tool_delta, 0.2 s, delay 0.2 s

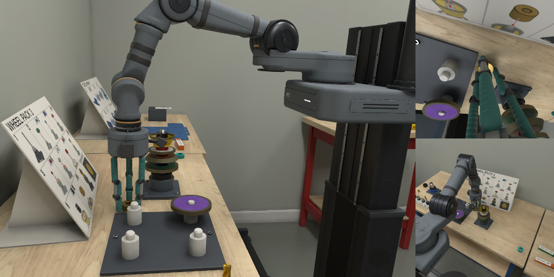R -191 383 833, 0 100 0, -94 0 34, 39. Base. Camera 403, 1 23 97, 100 -4 0

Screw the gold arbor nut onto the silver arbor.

R498500433500499487487 B500500500
